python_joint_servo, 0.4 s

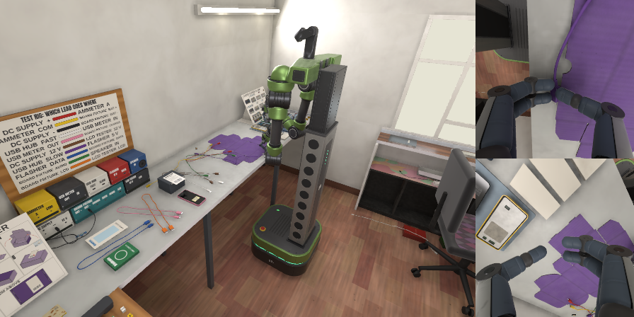R joints 17 0 128 -12 -92 -163, 450 -353 932, -2 4 -100, -79 61 4, 21, tips 0 -20 130, 12 18 131, -12 18 131. L joints -65 -5 112 -34 -89 -118, 288 -96 810, -4 -2 -100, 100 3 -4, 3, tips 0 10 127, 12 -9 130, -12 -11 131. Torso joints 607. Base. Camera -497 1472 1757, 48 -72 -50, -82 -57 2
right.servo_j([0.298, 0.007, 2.240, -0.201, -1.614, -2.844])
right.gripper.move(0.021)
right.move_thumb(0.000, -0.020, 0.130)
right.move_index(0.012, 0.018, 0.131)
right.move_middle(-0.012, 0.018, 0.131)
left.servo_j([-1.139, -0.083, 1.949, -0.595, -1.554, -2.051])
left.gripper.move(0.003)
left.move_thumb(0.000, 0.010, 0.127)
left.move_index(0.012, -0.009, 0.130)
left.move_middle(-0.012, -0.011, 0.131)
torso.move(0.607)
base.move(0.000, 0.000, 0.000)

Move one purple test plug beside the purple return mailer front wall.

right.servo_j([0.299, 0.007, 2.238, -0.200, -1.613, -2.845])
left.servo_j([-1.206, -0.033, 1.861, -0.606, -1.552, -1.990])
left.gripper.move(0.000)
left.move_thumb(0.000, 0.006, 0.126)
left.move_index(0.012, -0.004, 0.128)
left.move_middle(-0.012, -0.006, 0.128)
